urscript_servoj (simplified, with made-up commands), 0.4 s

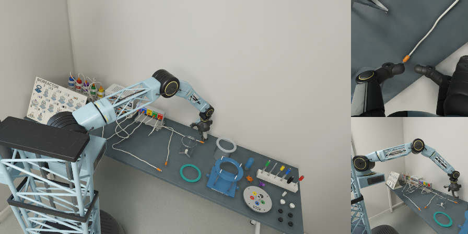R joints 43 71 -4 61 6 38 -72, 705 -641 869, 13 -13 -98, 91 40 7, 21, tips 0 -23 158, 30 123 158, 0 21 160, -30 125 157. Torso joints 649. Base. Camera -588 -432 2015, 78 1 -62, 15 -97 17
servoj([0.7498, 1.2316, -0.0667, 1.0653, 0.0984, 0.6630, -1.2483])
rq_move(219)
set_thumb([0.000, -0.023, 0.158])
set_index([0.030, 0.123, 0.158])
set_middle([0.000, 0.021, 0.160])
set_ring([-0.030, 0.125, 0.157])
set_torso([0.649])
set_base([0.000, 0.000, 0.0000])

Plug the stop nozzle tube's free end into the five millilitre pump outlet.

servoj([0.7646, 1.2402, -0.0410, 1.0504, 0.0822, 0.6690, -1.3141])
set_index([0.030, 0.126, 0.156])
set_base([0.000, 0.000, 0.0001])
